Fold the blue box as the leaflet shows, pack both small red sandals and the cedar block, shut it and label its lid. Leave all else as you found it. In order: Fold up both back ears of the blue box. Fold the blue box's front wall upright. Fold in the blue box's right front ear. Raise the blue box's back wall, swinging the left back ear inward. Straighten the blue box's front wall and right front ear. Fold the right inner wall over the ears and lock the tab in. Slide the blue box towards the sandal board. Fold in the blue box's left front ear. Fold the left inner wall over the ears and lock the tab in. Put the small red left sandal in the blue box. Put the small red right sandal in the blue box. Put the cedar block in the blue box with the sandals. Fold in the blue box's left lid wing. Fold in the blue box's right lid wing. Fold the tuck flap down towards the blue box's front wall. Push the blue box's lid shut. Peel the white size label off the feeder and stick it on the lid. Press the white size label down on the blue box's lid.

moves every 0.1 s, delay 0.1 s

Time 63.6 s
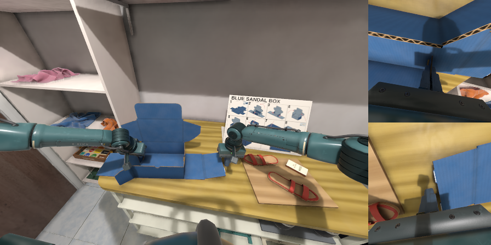C535 R556636345500600500400500503000e600555291 L447628355503592540400500509002e391543295 E509535

R498501501
R495499501
R492495501
R490490501
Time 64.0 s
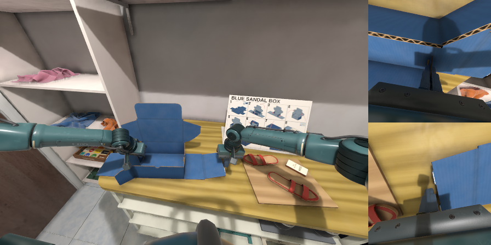C535 R555636345500600500400500503000e599554291 L447628355503592540400500509002e391543295 E509535

R489483501
R488479501
R485477501e496485504
R480479501
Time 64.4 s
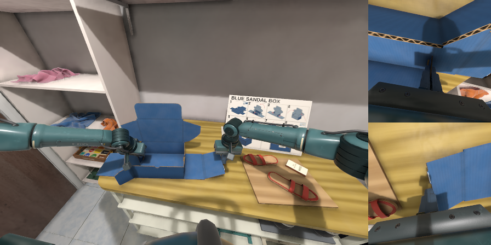C535 R550627345500600500400500503000e598549292 L447627355503592540400500508002e390542295 E509535

R475485501
R471491502
R469497501
R467500501500499502500
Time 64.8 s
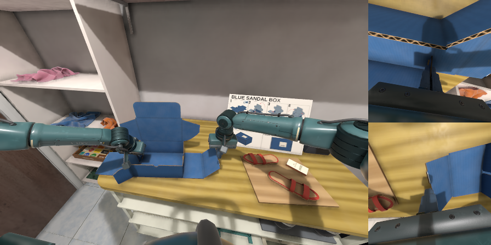C535 R541620346500600500400500503000e592546296 L446627355503592539400500507002e390542295 E509535

R472493501500500503500
R476481501500500506510
R478474501500500510508
R477474502500500512532e503492499
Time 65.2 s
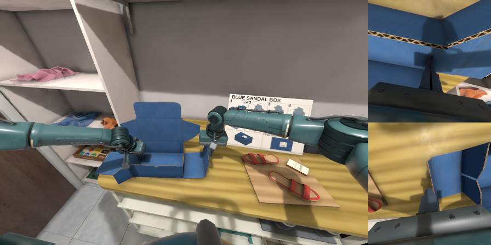C535 R530614345493600500400493503006e589545297 L447627355503592539400500508002e390542295 E509535

R473480502501500514500
R469488502501500515540
R467499501500500515540
R466506501500500513540
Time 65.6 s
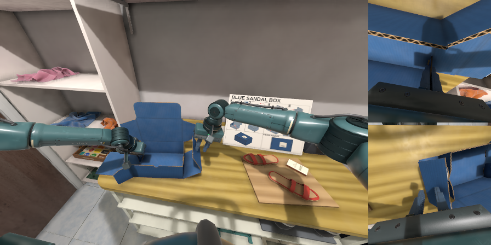C535 R518608346473596501404473503035e589547297 L447627355503592539400500508002e390542295 E509535

R466511501500500510540
R468512501500500507540
R477510501500500503540e486505504
R485507501500500501540
